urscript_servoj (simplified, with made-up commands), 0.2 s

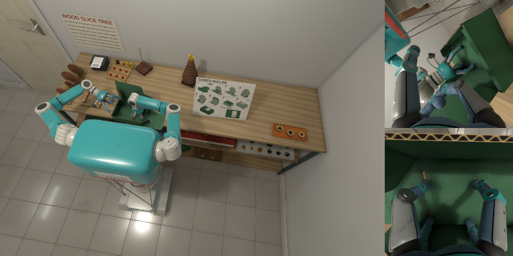R joints 70 8 -72 78 67 -88 40, 400 48 814, 0 0 -100, 76 65 0, 101, tips 0 -54 123, 59 0 123, 0 61 123, -56 0 123. L joints 39 63 -44 97 132 -72 -70, 392 205 937, -26 -85 -47, -10 50 -86, 0, tips 0 -21 97, 73 0 123, 0 -17 81, -65 0 126. Torso joints 443. Base. Camera -317 -394 2176, 44 2 -90, 14 -99 5
right: servoj([1.2192, 0.1373, -1.2627, 1.3532, 1.1662, -1.5284, 0.7012])
right: rq_move(51)
right: set_thumb([0.000, -0.054, 0.123])
right: set_index([0.059, 0.000, 0.123])
right: set_middle([0.000, 0.061, 0.123])
right: set_ring([-0.056, 0.000, 0.123])
left: servoj([0.6825, 1.0915, -0.7623, 1.6880, 2.3122, -1.2573, -1.2180])
left: rq_move(255)
left: set_thumb([0.000, -0.021, 0.097])
left: set_index([0.073, 0.000, 0.123])
left: set_middle([0.000, -0.017, 0.081])
left: set_ring([-0.065, 0.000, 0.126])
set_torso([0.443])
set_base([0.000, 0.000, 0.0000])

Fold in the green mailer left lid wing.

right: servoj([1.1927, 0.1451, -1.2817, 1.3434, 1.1480, -1.4997, 0.6879])
right: rq_move(38)
right: set_thumb([0.000, -0.061, 0.123])
right: set_index([0.060, 0.000, 0.123])
right: set_middle([0.000, 0.060, 0.123])
right: set_ring([-0.061, 0.000, 0.124])
left: servoj([0.7444, 1.0177, -0.7828, 1.5962, 2.2916, -1.2862, -1.2123])
left: set_thumb([0.000, -0.027, 0.081])
left: set_middle([0.000, -0.016, 0.086])
left: set_ring([-0.066, 0.000, 0.127])
